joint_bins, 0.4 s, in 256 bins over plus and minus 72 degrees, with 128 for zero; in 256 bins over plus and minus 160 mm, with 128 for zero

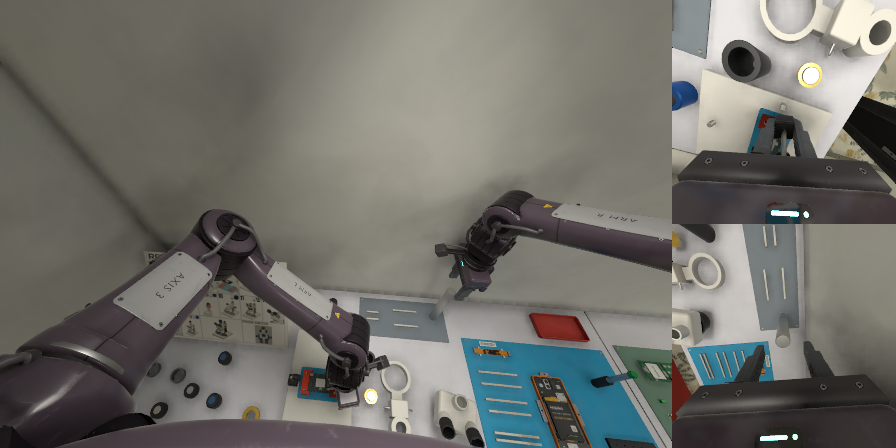R joints 97 50 -123 93 -62 3 -137, 489 -298 225, 0 0 -100, 100 0 0, 55. L joints 72 1 -129 99 -53 -24 -69, 252 -4 81, 0 0 -100, -97 -25 0, 25. Torso joints 947. Base. Head 5 48. Camera 136 4 837, 67 6 -74, 9 -100 0

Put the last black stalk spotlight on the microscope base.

128 128 128 128 128 128 128 128 126 125 128 121 130 130 103 0 127 128 128 128 128 128
